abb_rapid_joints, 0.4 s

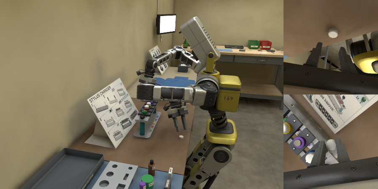R joints 113 39 -109 109 103 -61 7, 448 -80 160, 18 29 -94, 87 -50 1, 24. L joints 97 25 -111 138 -73 85 64, 164 139 62, -33 33 -88, -71 -71 0, 40. Torso joints 402. Base. Camera 63 1332 707, 26 -90 -35, -96 -27 0
T_ROB_R: MoveAbsJ [113.4,38.7,-108.9,108.7,103.4,-60.9,6.5], vmax, fine, tool0;
T_ROB_R: g_MoveTo 23.9;
T_ROB_L: MoveAbsJ [96.8,24.6,-110.8,138.3,-73.3,85.1,64.2], vmax, fine, tool0;
T_ROB_L: g_MoveTo 39.9;
Set_torso [402.0];
Set_base [0.0,0.0,0.0];

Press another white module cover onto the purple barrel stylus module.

T_ROB_R: MoveAbsJ [118.5,31.9,-105.7,116.4,104.5,-61.1,21.5], vmax, fine, tool0;
T_ROB_R: g_MoveTo 0.0;
T_ROB_L: MoveAbsJ [96.9,24.7,-110.7,138.3,-73.2,85.1,64.1], vmax, fine, tool0;
Set_base [-0.1,0.0,0.0];
